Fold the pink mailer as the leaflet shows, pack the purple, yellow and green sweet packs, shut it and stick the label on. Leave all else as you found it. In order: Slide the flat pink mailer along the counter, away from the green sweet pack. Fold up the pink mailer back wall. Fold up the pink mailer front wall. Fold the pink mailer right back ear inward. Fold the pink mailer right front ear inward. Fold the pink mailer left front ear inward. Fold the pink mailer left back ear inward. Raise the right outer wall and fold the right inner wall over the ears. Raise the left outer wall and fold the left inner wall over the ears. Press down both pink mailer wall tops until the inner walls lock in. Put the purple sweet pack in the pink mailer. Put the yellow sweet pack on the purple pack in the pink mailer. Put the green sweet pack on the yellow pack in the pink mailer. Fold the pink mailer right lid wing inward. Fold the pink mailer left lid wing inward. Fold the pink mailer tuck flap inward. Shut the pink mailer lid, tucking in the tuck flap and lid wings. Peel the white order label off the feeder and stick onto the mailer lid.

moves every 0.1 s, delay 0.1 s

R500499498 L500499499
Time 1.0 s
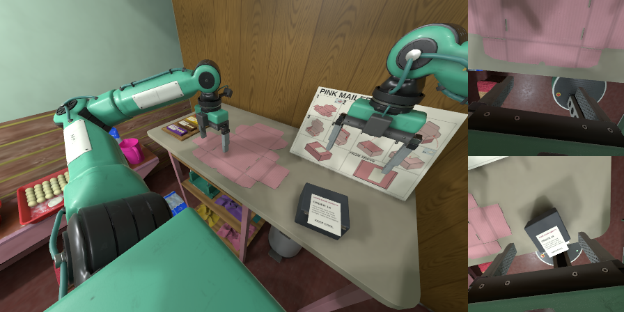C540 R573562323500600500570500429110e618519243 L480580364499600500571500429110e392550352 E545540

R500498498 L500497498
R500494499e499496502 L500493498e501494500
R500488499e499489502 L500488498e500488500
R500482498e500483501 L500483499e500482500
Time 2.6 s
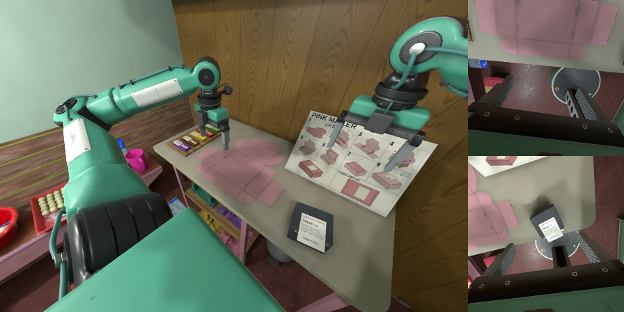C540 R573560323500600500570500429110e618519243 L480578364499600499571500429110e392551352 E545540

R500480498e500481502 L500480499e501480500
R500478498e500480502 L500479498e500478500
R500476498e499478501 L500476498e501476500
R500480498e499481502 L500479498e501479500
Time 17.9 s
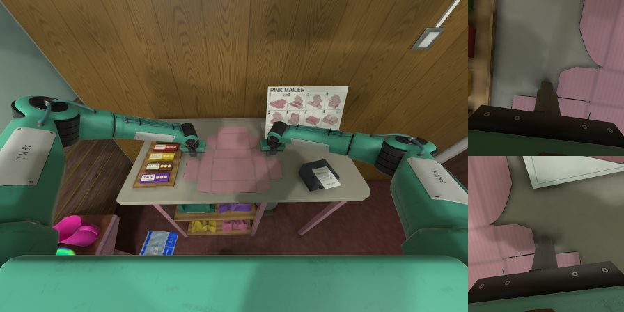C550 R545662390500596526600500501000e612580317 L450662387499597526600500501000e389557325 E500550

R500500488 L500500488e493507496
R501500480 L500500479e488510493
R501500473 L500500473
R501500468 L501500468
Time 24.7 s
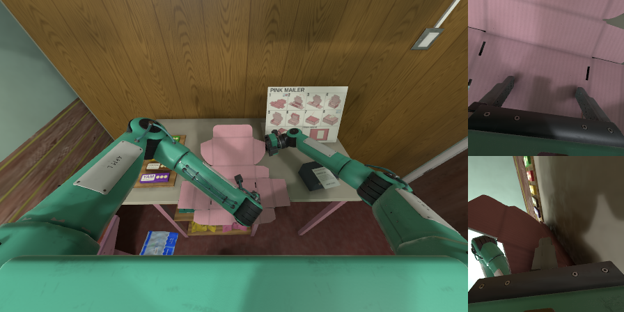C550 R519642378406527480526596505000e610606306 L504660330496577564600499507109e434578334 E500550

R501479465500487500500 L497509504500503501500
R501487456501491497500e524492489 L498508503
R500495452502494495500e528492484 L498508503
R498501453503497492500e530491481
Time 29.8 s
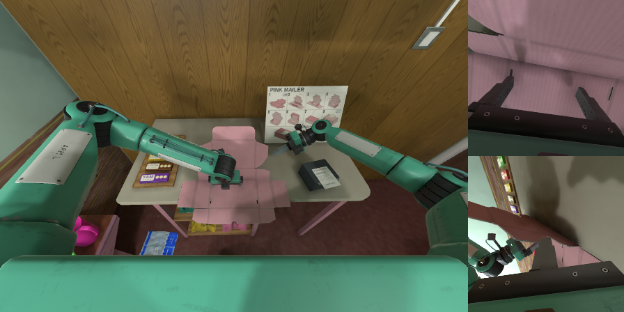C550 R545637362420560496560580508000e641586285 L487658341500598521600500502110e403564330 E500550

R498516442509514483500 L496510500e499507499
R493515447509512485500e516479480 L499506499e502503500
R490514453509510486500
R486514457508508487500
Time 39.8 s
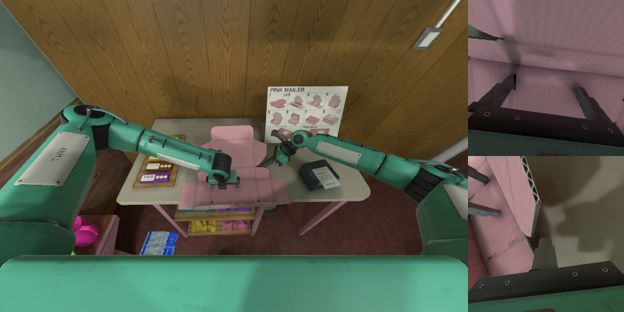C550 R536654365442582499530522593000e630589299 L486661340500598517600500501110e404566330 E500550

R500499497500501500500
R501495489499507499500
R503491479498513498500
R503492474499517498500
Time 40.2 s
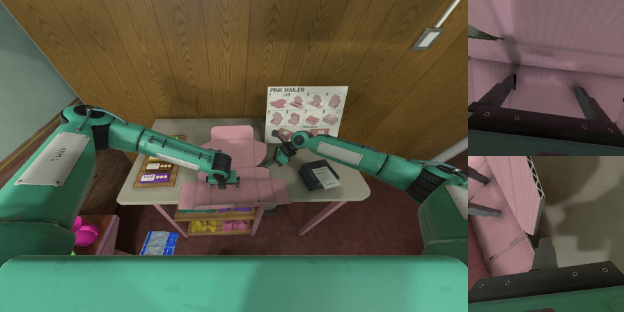C550 R536653363443582501534522591000e631589298 L486661340500598517600500501110e403566330 E500550

R502496474500518498500
R499500474501517498500
R496502475501517499500e509498488
R491502479500518500500
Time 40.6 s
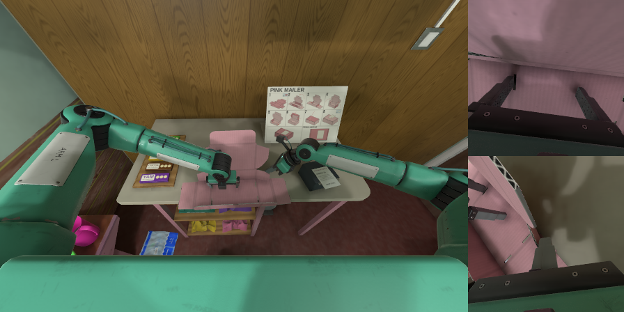C550 R537651353447584515556521581000e638586291 L486661340500598518600500501110e403566330 E500550

R486501483500518500500
R482501487499518500500
R479501490499518501500
R478501494499518503500
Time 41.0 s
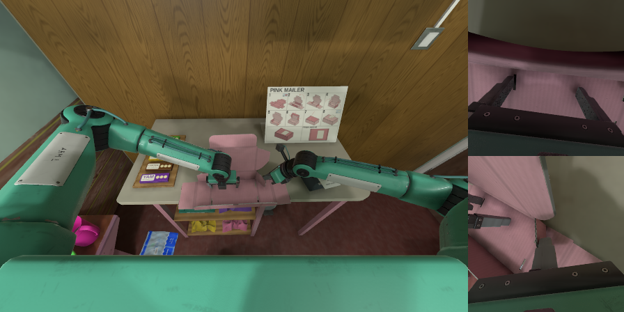C550 R532652346453583528574521564000e638589288 L486661340500598518600500501110e403566330 E500550

R477502498498518504500
R477504502497517505500
R477506506497517505500
R476506509496516506500
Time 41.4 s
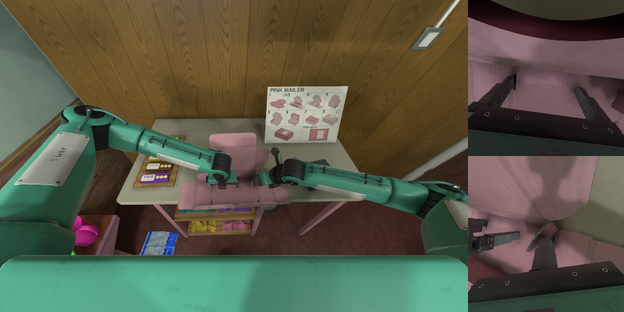C550 R523653345457582538587526542000e632598291 L486661340500598517600500501110e403566330 E500550

R475505511496515507500e476520511
R476503511497512506500
R481501508498509504500
R489500505
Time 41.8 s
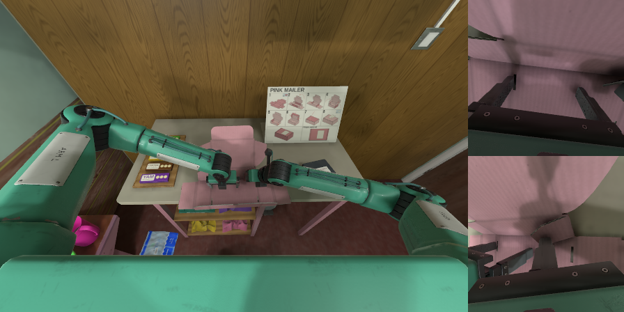C550 R513655349458580542591536522000e623607294 L486661340500598517600500501110e403566330 E500550

R499499500500500500500
R514498493502493497500
R528497487504487494500
R530495485504484493500
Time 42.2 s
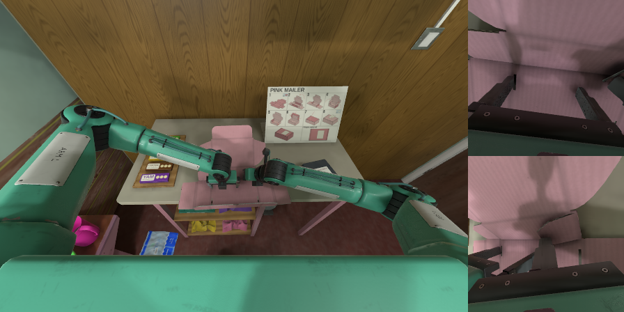C550 R512655350458580542591536522000e622607295 L486661340500598517600500501110e404566330 E500550

R526493487504483493500
R523493492504482494500
R523495496503482495500
R523496501502481496500e516472497
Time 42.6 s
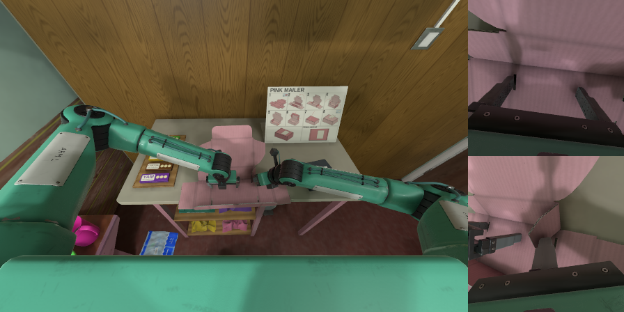C550 R524652345456582537586525545000e633597290 L486661340500598518600500501110e403566330 E500550

R521497504501482497500e513474499
R514498504500489498500e508483500
R505499501500496499500
R499499500500499500500
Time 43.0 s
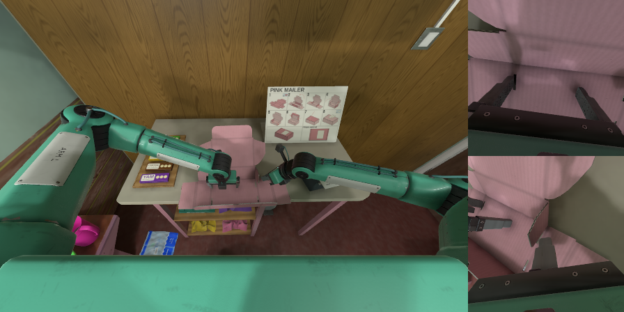C550 R532651346453584528574521564000e639587289 L486661340500598517600500501110e403566330 E500550

R499499499
hold
hold
hold
R506488489500490493540
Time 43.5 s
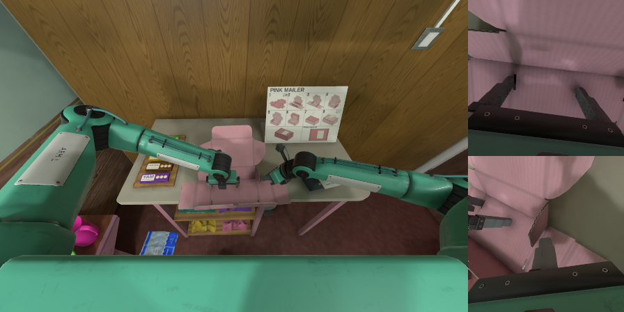C550 R532651346452584528574521564000e639587289 L486661340500598517600500501110e403566330 E500550

R512478477500479487540
R513476467502473484540
R508483460504473484535
R502491452506473485500
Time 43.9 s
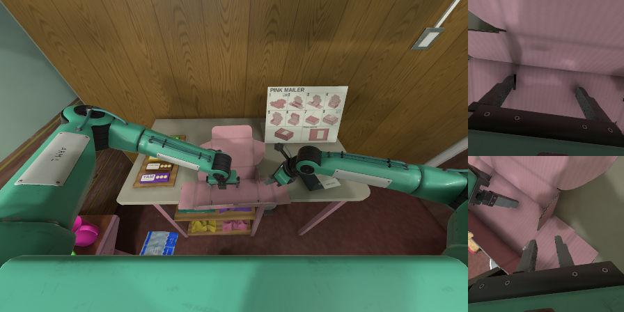C550 R536645338460590518559510580040e641581289 L486661340500598517600500501110e403566330 E500550

R497497446508473485500
R495501443509473486500e492500510
R494502446509474486500
R495511454508478488500
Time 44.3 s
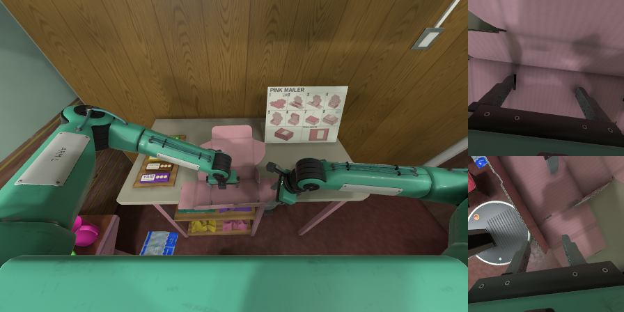C550 R535643314475595516520489597056e639579293 L486661340500598518600500501110e403566331 E500550

R497522465506483491500
R499533481503490495500
R500537494
R501526499
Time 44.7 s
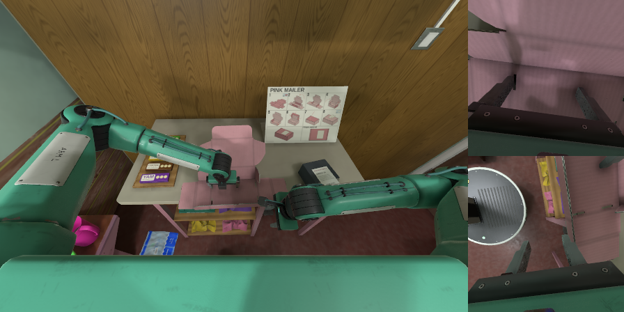C550 R534651303482596519498481598056e635585295 L486661340500598518600500501110e403566331 E500550

R501510499
hold
hold
R507498514
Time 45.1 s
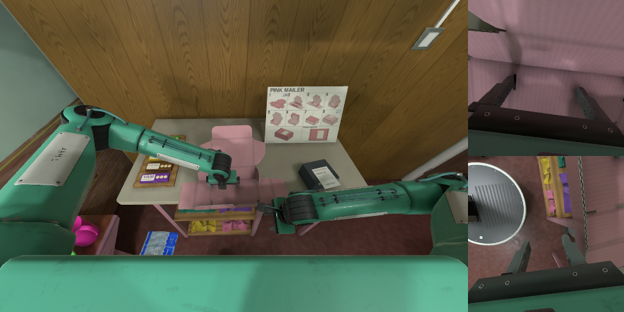C550 R534658302482597518498481598056e635589293 L486661340500598518600500501110e403566331 E500550

R513496528
R506495534
R491494532501500500500e489493517
R476494525e477499528
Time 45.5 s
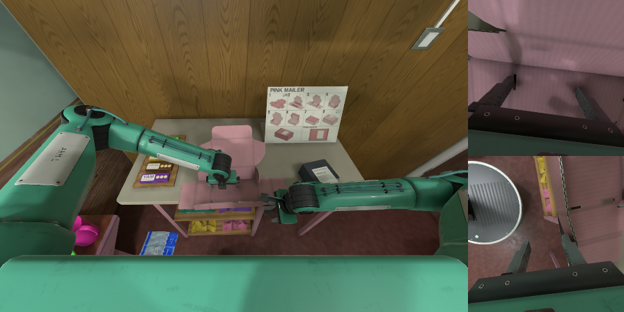C550 R536657313482597518498481598055e635584295 L486661341500598518600500501110e403566331 E500550

R467495517
R464497505
R468499496
R480500494
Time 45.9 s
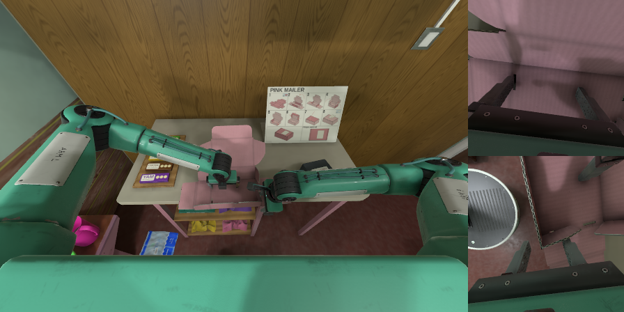C550 R526655319482597519498480598056e626586304 L486661340500598517600500501110e403566330 E500550

hold
hold
hold
hold
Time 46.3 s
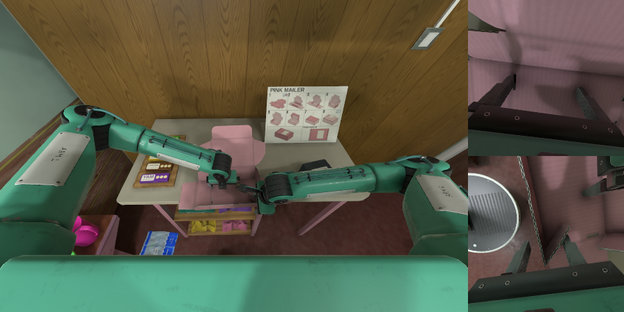C550 R521655318482596519498480598056e622589307 L486661340500598518600500501110e403566330 E500550

hold
R500501499
hold
hold
hold
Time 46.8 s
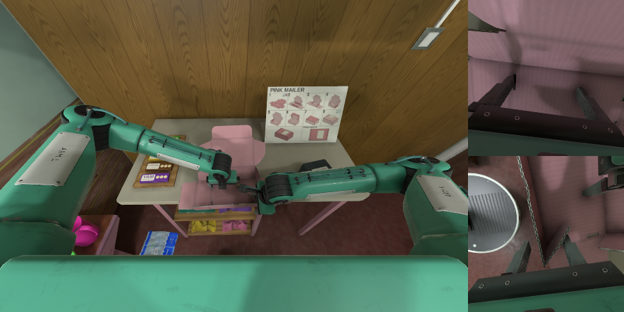C550 R521656318482596519498480598056e622589307 L486661340500598517600500501110e403566330 E500550

R494500498500500500460
R489500497500500500460
R490500498500500500460
R495500498500500500467
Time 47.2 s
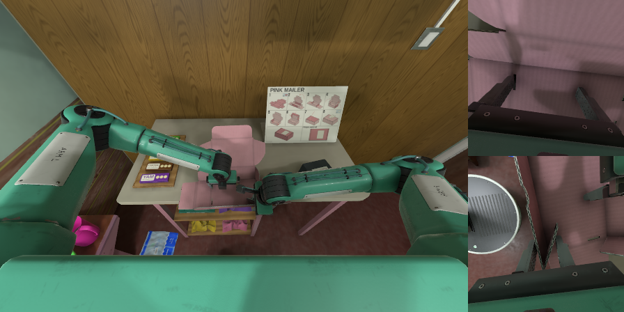C550 R518656317482596519498480598015e619590309 L486661340500598517600500501110e404566330 E500550

hold
hold
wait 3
R500500500499500500540
R500500502499500500540
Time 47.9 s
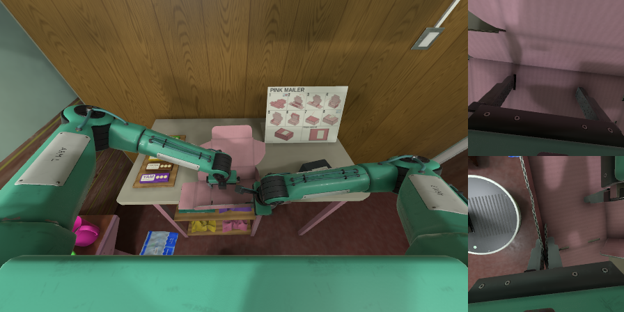C550 R518656317482596520498480598008e619590309 L486661340500598517600500501110e403566330 E500550

R499500509500500500540
R499500516501500500540
R499500515501500500540
R499500506500500500540
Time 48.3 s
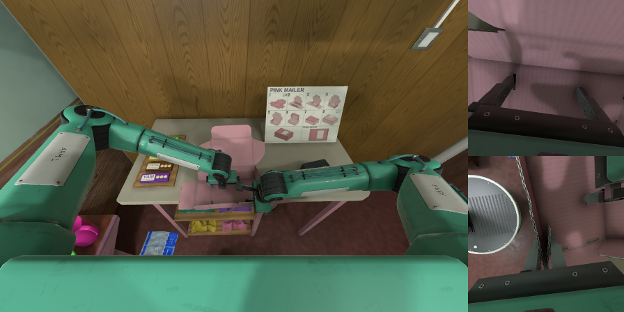C550 R517656320482597519498481598026e619589310 L486661341500598518600500501110e403566331 E500550

R499499500501500500540
R500499499501500500529
R500499499
hold
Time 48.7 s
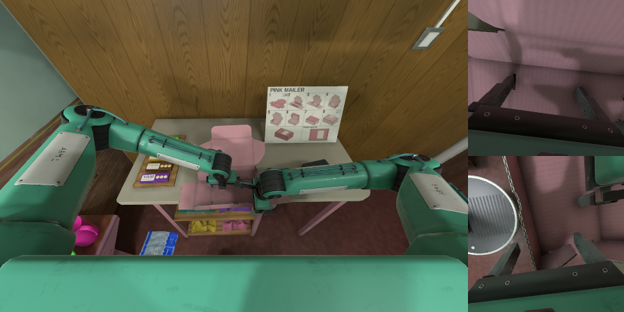C550 R517656322482596519498480598096e618589310 L486661340500598518600500501110e404566330 E500550

hold
hold
hold
hold
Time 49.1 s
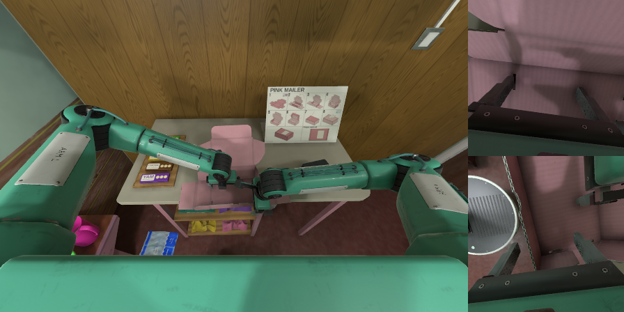C550 R517656322482596519498480598096e618589310 L486661340500598517600500501110e404566330 E500550

R501500490499499500460
R501500483499499500460
R501500486499499500460
R500499494500500500460
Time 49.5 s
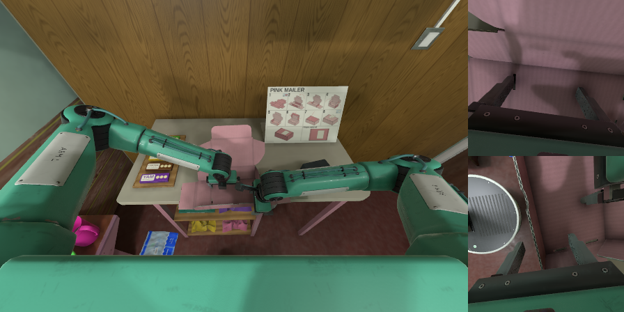C550 R518656318482597518497481598066e619590309 L486661340500598517600500501110e404566330 E500550

R500499499500500500460
R500500500500500500473
R500500500
hold
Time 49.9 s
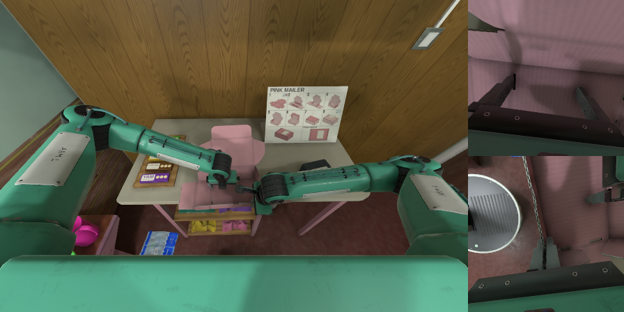C550 R518656317482597518496481598003e619590309 L486661340500598518600500501110e404566330 E500550

hold
R500500501495501500500 L500495498500500500460
R500499502491500500500 L500485498500500500460
R499499502489499499500 L500477499500500500460e496486500
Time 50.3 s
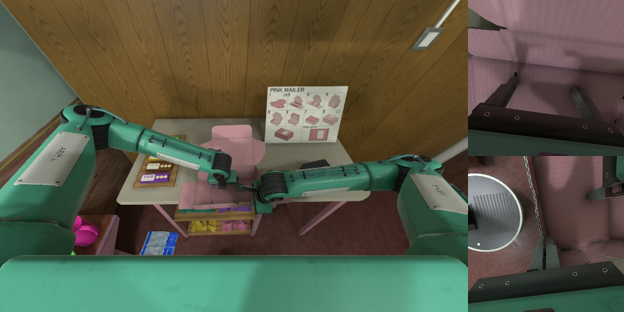C550 R518656317482598511496488599003e619589309 L486659340500598517600500501076e403564330 E500550

R499499501490498500500e497491506 L499473497500500499460e495482498
R499499500493499500500 L495468491499500497460e483481495
Re500496502 L489464482499501494460e471481489
R499500494500501500500 L480471470498500489470e455488480
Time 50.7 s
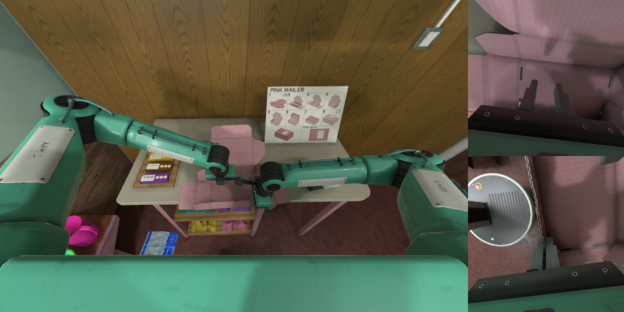C550 R517656318482598501494498600003e618586311 L484647336504599516600496500009e396557328 E500550

R498500489500502500500 L473480461496500486500
R498500487500503500500 L470486457496500484500
R498500488500503500500 L471489455496500484500
R499499492 L474495453496501487500
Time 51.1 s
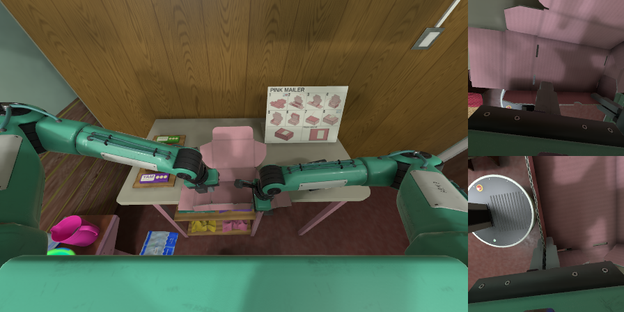C550 R517656314483598502498497600003e618587310 L474640322522597512597477501000e378556318 E500550

R500500496 L478502452496501490500e458512459
R501500499 L484515458499500493500e469518467
L489527468503499495500e481526475
L493536483508497498500e492534484
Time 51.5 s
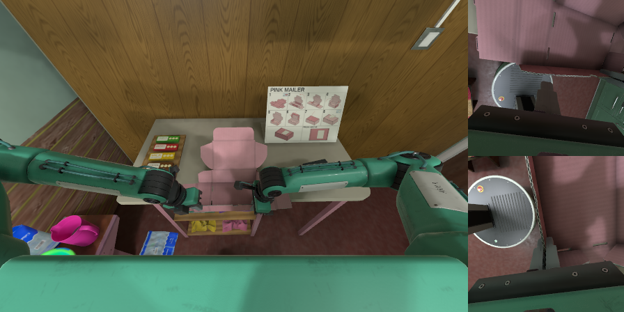C550 R517656313483598502498497600003e618588311 L466643305536593510593464502000e359562301 E500550

L496539495510496500500e499536491
L499526500508497500500e502524496
Le501508499
hold
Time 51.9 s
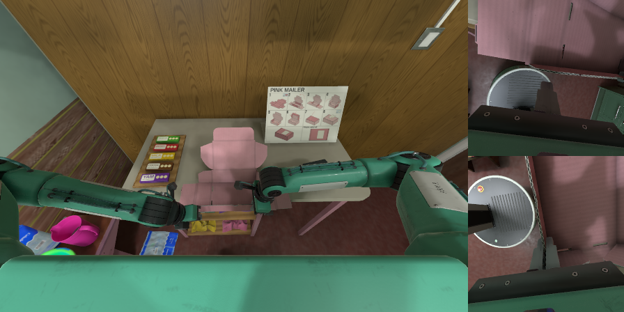C550 R517656313483598502498498600003e618588310 L465655302537591521593462501000e357575296 E500550

hold
hold
hold
L491502514498500500500
L485504530497500500500
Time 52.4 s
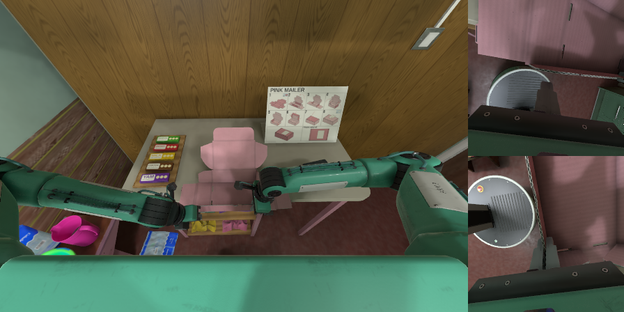C550 R517656313483598502498497600003e618588310 L463656304536591520593463502000e357574295 E500550

L494503538494501500500
L510501536492503500500
L525498532491504500500e531483539
L534498525491504500500e537488541
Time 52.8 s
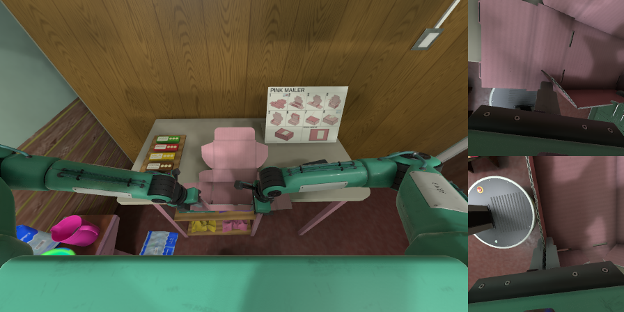C550 R517656314483598503500497600003e618588310 L464657318537592511593462502000e359568299 E500550

L539498511491504500500e539494538
L539499495490504499500e536500531
L531499482491503499500
L521499477493503500500
